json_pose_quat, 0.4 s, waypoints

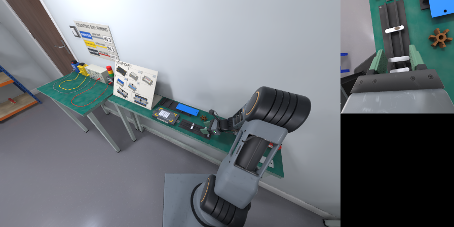R 451 -57 50, 35 64 -69, 87 -49 0, 54. Base. Camera 19 167 667, 67 1 -74, 1 -100 0
{"arm": {"position": [0.451, -0.057, 0.050], "rotation": [0.200, -0.791, -0.466, -0.342], "gripper": 0.054}, "base": [0.000, 0.000, 0.000]}

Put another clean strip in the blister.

{"arm": {"position": [0.488, 0.013, 0.078], "rotation": [0.202, -0.789, -0.470, -0.341], "gripper": 0.052}}
